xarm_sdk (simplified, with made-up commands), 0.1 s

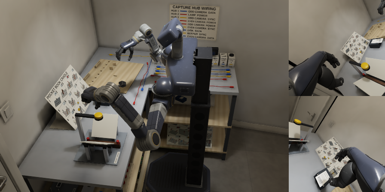R 402 -201 375, 27 19 -94, 77 54 33, 60, tips 15 9 124, 24 84 125, 7 85 125, -10 40 66, -21 39 60. L 403 399 460, 28 -19 -94, -77 54 -34, 39, tips 15 -20 125, 24 -73 126, 7 -73 125, -10 -41 66, -21 -39 60. Base. Camera -67 1369 1260, 17 -78 -60, -98 -18 -5
right.set_servo_cartesian([402.1, -200.5, 375.1, 160.6, 0.2, 124.8])
right.set_gripper_position(530)
right.move_thumb(14.9, 9.4, 124.1)
right.move_index(24.1, 83.7, 125.4)
right.move_middle(6.8, 85.0, 125.4)
right.move_ring(-9.8, 40.3, 66.0)
right.move_little(-21.2, 38.9, 59.8)
left.set_servo_cartesian([402.7, 399.4, 460.1, -160.1, 0.3, -124.7])
left.set_gripper_position(342)
left.move_thumb(14.6, -19.9, 124.5)
left.move_index(23.7, -73.5, 125.6)
left.move_middle(6.7, -73.4, 125.1)
left.move_ring(-9.5, -40.5, 66.5)
left.move_little(-21.0, -38.7, 59.8)
base.move(0.0, 0.0, 0.0)

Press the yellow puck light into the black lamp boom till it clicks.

finish()
